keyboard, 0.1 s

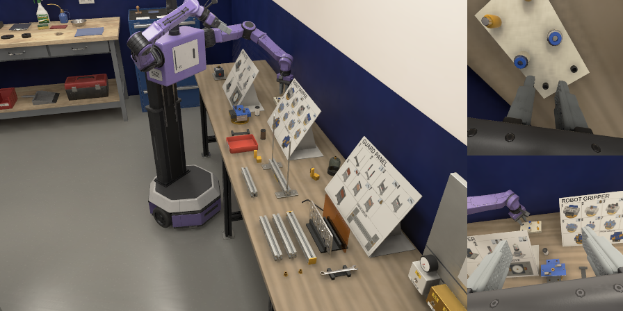R -49 578 2099, 79 57 23, 28 0 -96, 94. L 306 1075 2396, -1 100 0, -82 0 57, 29. Base. Camera 1138, -1 54 84, 100 2 0

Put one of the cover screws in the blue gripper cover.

L> a1 f10 w2
